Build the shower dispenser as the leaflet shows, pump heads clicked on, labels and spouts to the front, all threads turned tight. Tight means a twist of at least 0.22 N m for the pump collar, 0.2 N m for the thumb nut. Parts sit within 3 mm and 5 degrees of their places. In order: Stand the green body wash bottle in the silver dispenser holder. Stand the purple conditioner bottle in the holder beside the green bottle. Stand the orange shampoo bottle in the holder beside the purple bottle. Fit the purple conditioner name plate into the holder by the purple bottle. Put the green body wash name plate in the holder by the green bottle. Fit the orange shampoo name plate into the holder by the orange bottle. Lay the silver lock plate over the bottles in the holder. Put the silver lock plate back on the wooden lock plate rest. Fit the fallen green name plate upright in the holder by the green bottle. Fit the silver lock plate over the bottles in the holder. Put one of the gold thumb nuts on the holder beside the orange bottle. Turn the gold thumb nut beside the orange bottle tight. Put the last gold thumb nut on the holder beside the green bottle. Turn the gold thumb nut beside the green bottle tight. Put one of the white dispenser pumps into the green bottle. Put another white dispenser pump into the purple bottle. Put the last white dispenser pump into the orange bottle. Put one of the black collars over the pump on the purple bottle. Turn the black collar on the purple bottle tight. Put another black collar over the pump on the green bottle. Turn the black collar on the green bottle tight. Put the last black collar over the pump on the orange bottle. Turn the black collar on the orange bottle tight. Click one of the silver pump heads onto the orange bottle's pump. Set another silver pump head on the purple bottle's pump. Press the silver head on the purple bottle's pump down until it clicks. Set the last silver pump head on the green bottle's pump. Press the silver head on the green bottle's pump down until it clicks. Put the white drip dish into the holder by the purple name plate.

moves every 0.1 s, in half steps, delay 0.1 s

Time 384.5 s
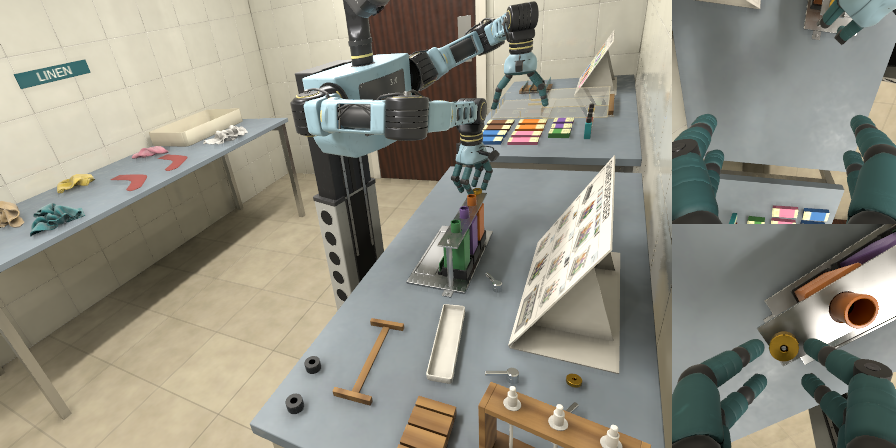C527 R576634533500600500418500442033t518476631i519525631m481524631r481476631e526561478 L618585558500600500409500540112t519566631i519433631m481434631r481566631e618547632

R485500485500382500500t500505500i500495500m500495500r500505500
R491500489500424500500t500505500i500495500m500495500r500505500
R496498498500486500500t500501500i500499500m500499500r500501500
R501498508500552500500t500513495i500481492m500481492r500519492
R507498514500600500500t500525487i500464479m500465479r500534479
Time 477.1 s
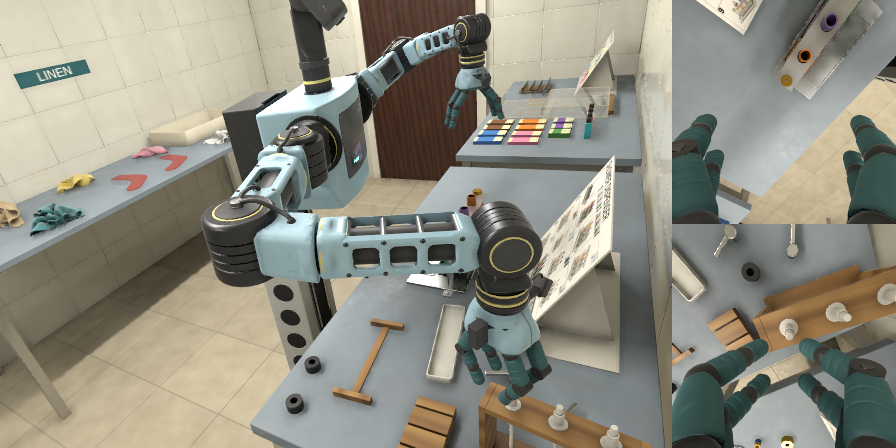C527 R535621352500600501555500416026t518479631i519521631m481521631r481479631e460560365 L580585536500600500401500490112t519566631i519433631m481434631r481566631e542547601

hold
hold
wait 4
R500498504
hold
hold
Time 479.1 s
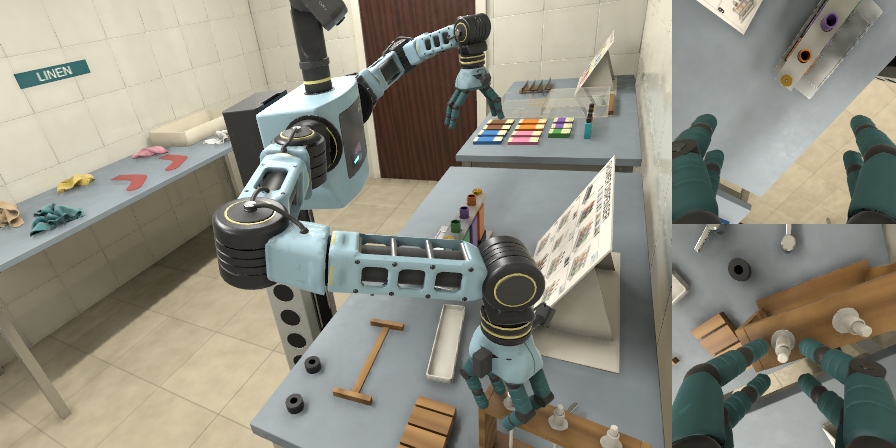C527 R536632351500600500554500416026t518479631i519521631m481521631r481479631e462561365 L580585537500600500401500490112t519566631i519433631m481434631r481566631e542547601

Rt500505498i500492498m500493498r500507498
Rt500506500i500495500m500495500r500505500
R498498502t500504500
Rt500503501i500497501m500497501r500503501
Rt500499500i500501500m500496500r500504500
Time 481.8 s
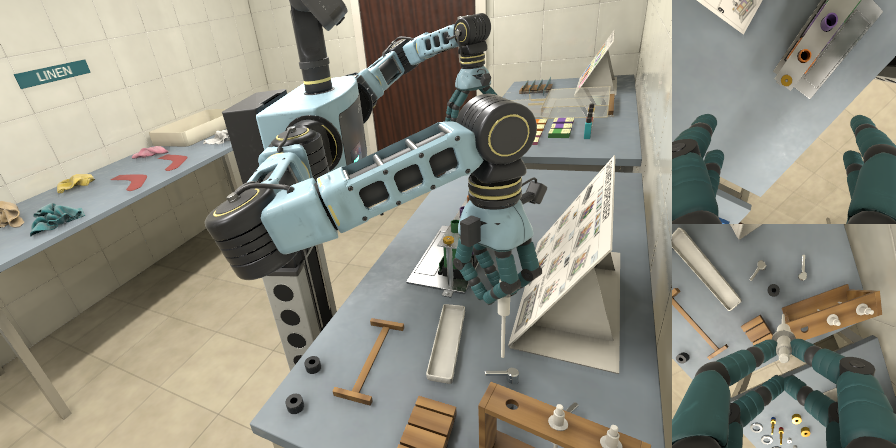C527 R538593369501600499554499416008t518488630i519512630m481506628r481494628e464558365 L580585537500600500401500490112t519566631i519433631m481434631r481566631e543547601

R512494661e564488498 Le500500500
R512494661e576484501
R512494661e594480508
R512496661e603480513
R512496661
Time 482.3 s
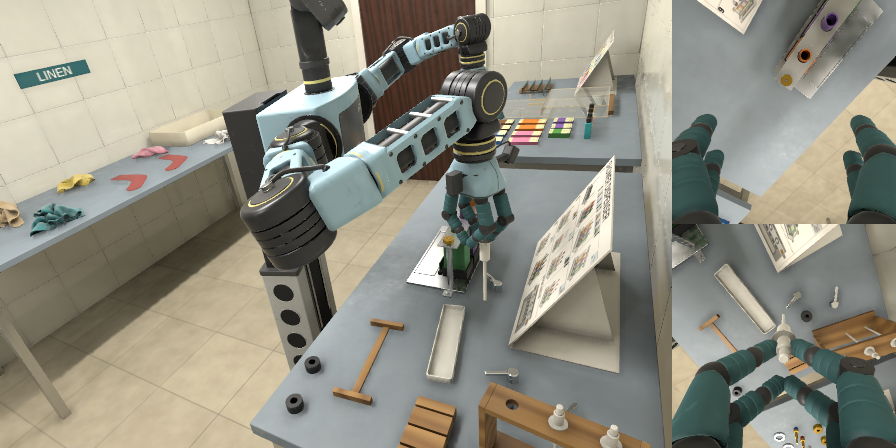C527 R541591401500600499554499416008t518488630i519512630m481506628r481494628e477556364 L580585537500600500401500490112t519566631i519433631m481434631r481566631e542547601

R512498661
R512498661
R512498663
R512498663e633472579
R512500663e626468592
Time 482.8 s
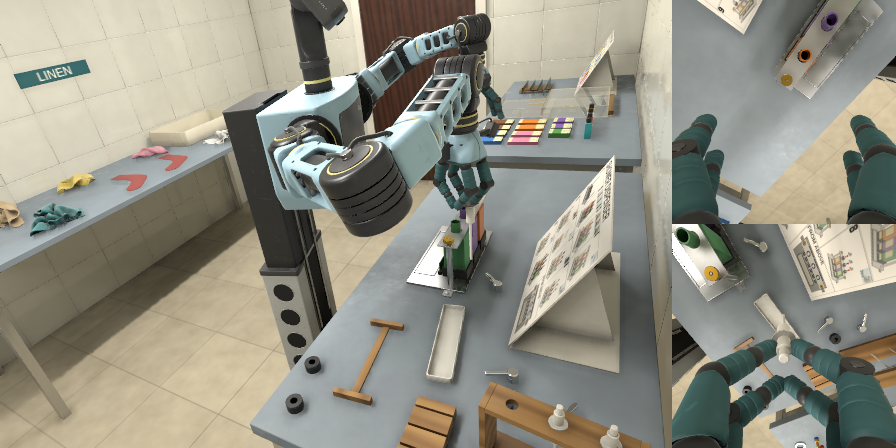C527 R544591432500600499554499416008t518488630i519512630m481506628r481494628e502551371 L580585537500600500401500490112t519566631i519433631m481434631r481566631e542547601

R512500661
R512500661
R510500659
R509502645
R506502623
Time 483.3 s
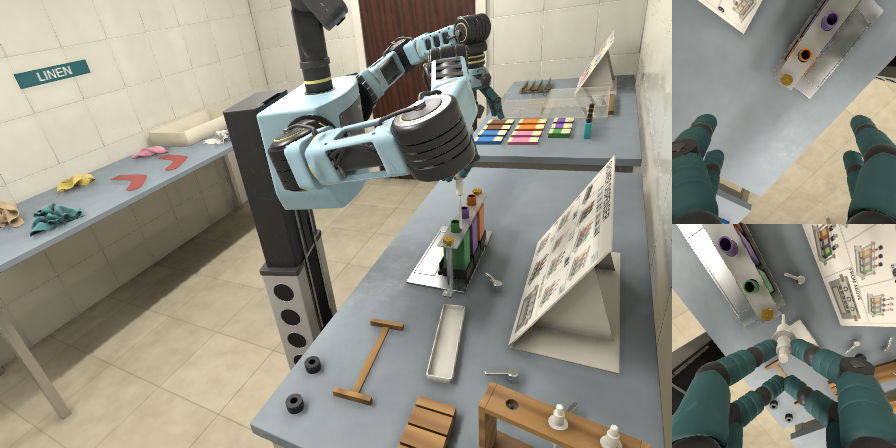C527 R547590464500600499554499416008t518488630i519512630m481506628r481494628e526546392 L580585537500600500401500490112t519566631i519433631m481434631r481566631e542547601

R503502580
R499500542
hold
R498500504
hold
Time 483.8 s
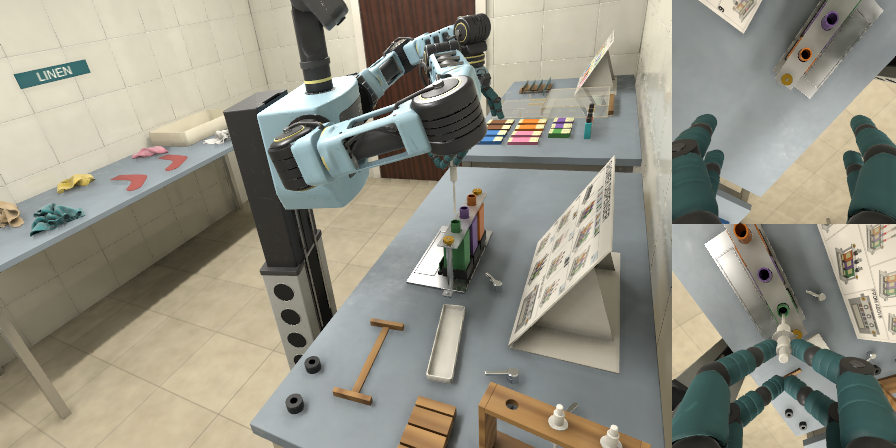C527 R548590481500600499554499416008t518488630i519512630m481506628r481494628e533544406 L580585537500600500401500490112t519566631i519433631m481434631r481566631e543547601

hold
R498522500
R498548498
R496582496
R496604496
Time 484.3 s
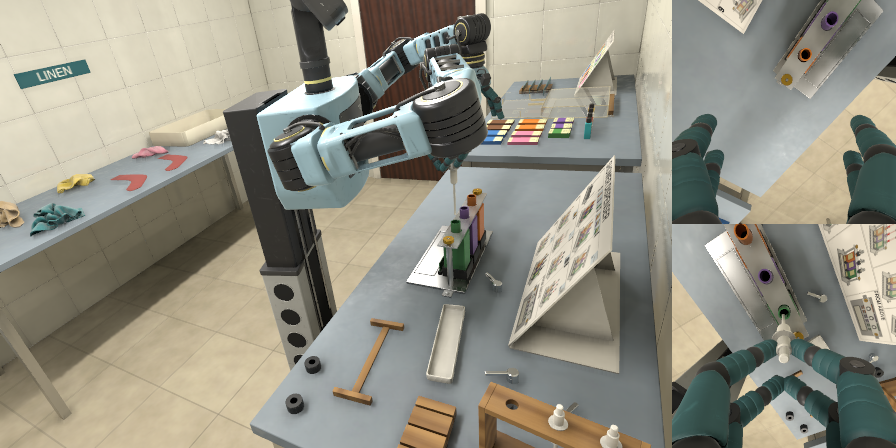C527 R548593481500600500554500416008t518488630i519512630m481506628r481494628e534545406 L580585537500600500401500490112t519566631i519433631m481434631r481566631e542547601

R496616498
R496616500
R496602500
R496586500
R496572500
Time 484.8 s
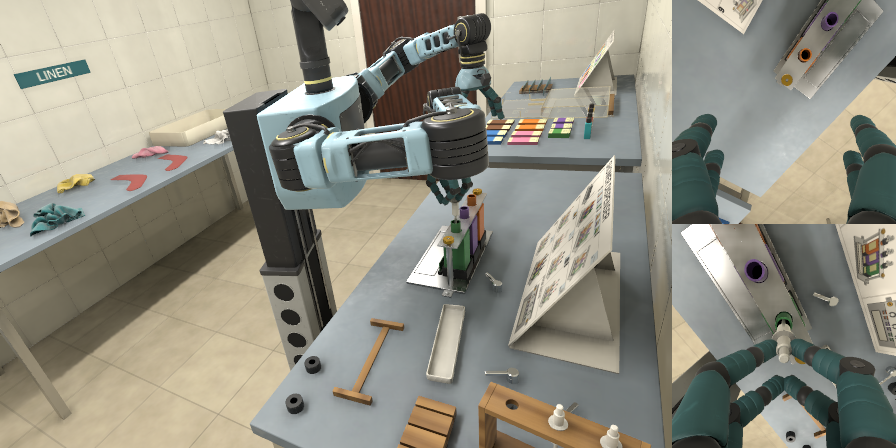C527 R549615481500600500554500416008t518488630i519512630m481506628r481494628e535556406 L580585537500600500401500490112t519566631i519433631m481434631r481566631e542547601

R498560498
R498542498
hold
hold
hold
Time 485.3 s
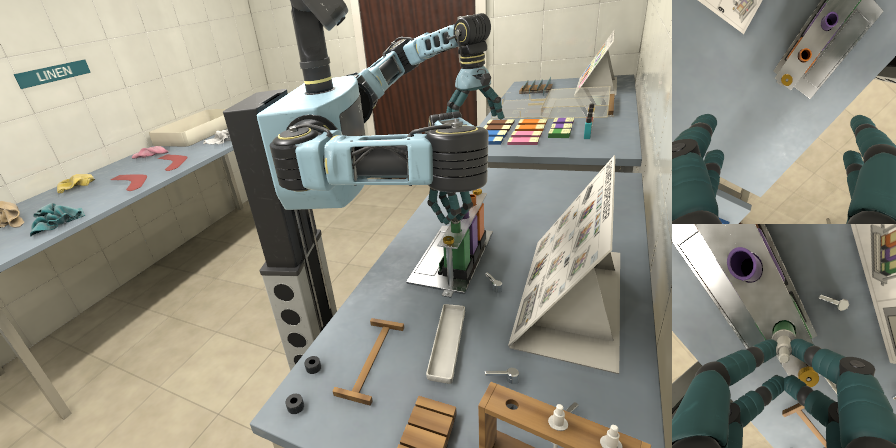C527 R549627481500600500554500416008t518488630i519512630m481506628r481494628e535561406 L580585537500600500401500490112t519566631i519433631m481434631r481566631e542547601

hold
hold
hold
R496498498
R496498496
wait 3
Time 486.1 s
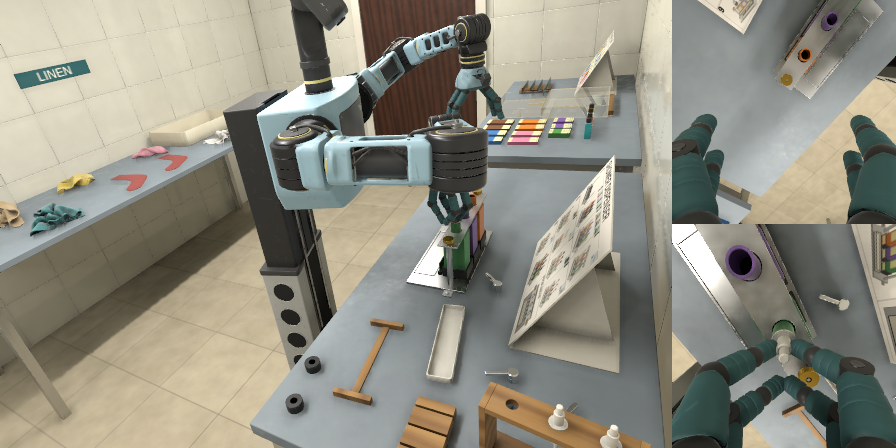C527 R548627481500600500554500416008t518488630i519512630m481506628r481494628e535561406 L580585537500600500401500490112t519566631i519433631m481434631r481566631e542547601

Rt500507497i500489495m500494497r500506497
Rt500502499i500496499m500498499r500502499
Rt500499500i500501500m500501500r500499500
Rt500497500i500503500m500503500r500497500
Rt500495500i500505500m500505500r500495500
Rt500493500i500507500m500509501r500491501
Rt500495500i500505500m500509502r500491502
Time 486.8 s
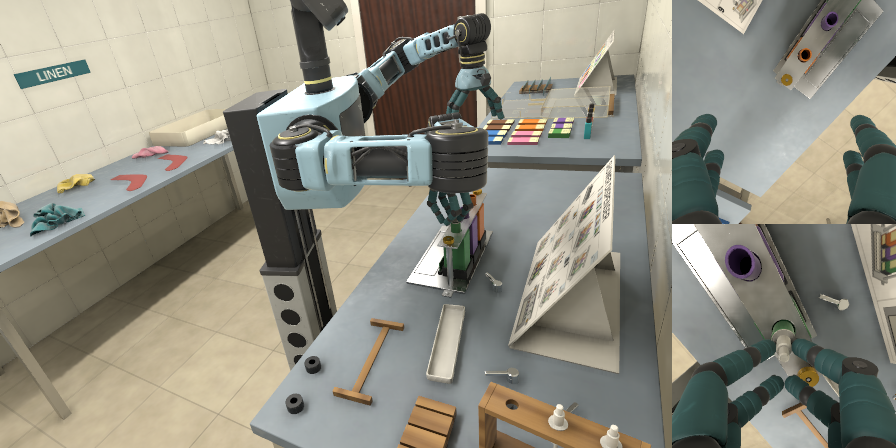C527 R548627481500600500554500416014t518485630i519515631m481509628r481491628e535561406 L580585537500600500401500490112t519566631i519433631m481434631r481566631e542547601

Rm500508502r500492502
Rt500500501m500505502r500495502
Rr500497501
Rr500498501
hold
Rm500501500
hold
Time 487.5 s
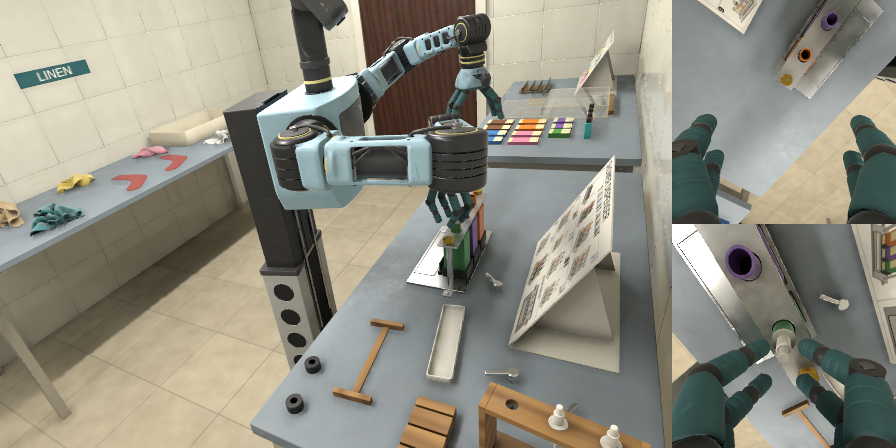C527 R548627481500600500554500416024t518480631i519520631m481520631r481480631e535561406 L580585537500600500401500490112t519566631i519433631m481434631r481566631e542547601

hold
R498478500t500499500 L512484497
R498454496i500501501m500501500r500499500 L528468494
R497438480 L551450491
R497438458i500501500 L565438490
R497448420 L565438488
R497460386e440478406 L555444489
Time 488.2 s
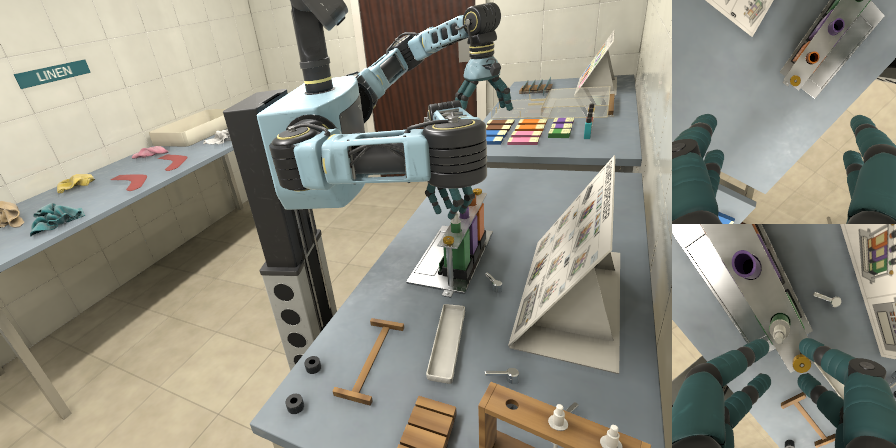C527 R548619478500600500554500416025t518480631i519521631m481521631r481480631e534557403 L587578536500600500401500490112t519566631i519433631m481434631r481566631e546544597

R497474360e417484387 L535462490
R496484347
R496492343
R496498343
R496502343
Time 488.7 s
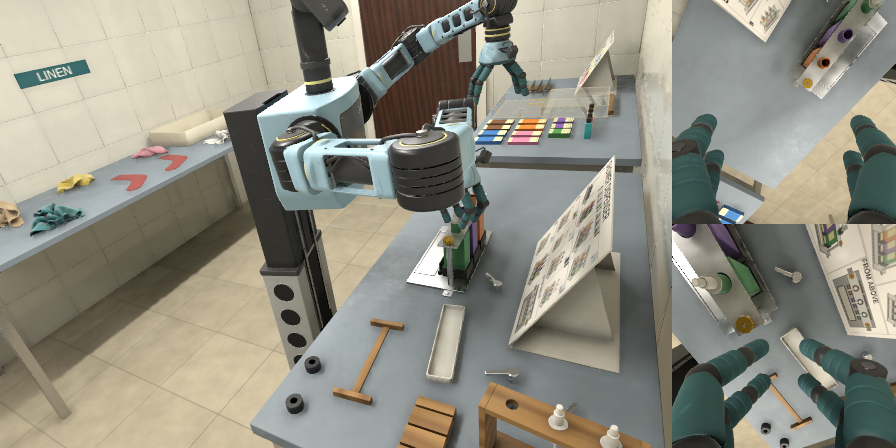C527 R549613452501600501554500416026t518480631i519521631m481521631r481479631e518555382 L594571535500600500401500490112t519566631i519433631m481434631r481566631e550540592

R496504341
R496506341
R496508341
R496508341e394504469
R496510341
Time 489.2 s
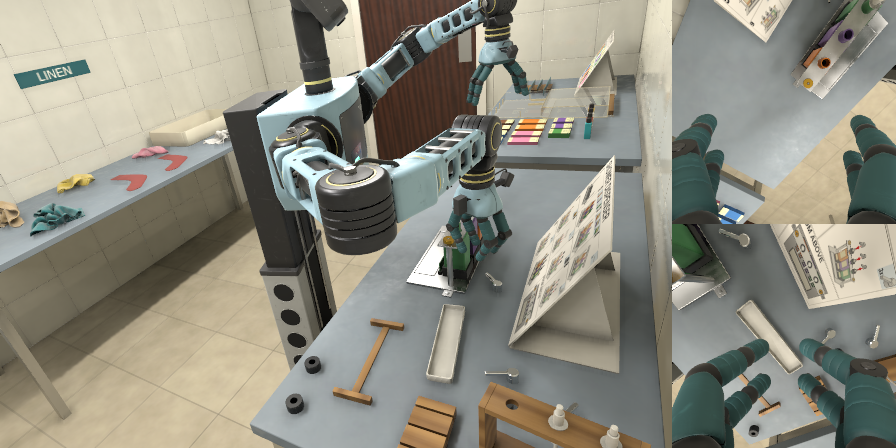C527 R549614421500600501554501416026t518480631i519521631m481521631r481479631e493558367 L594571535500600500401500490112t519566631i519433631m481434631r481566631e550540592

R498510342
R498512342
R496512341
R496512341
R496514341
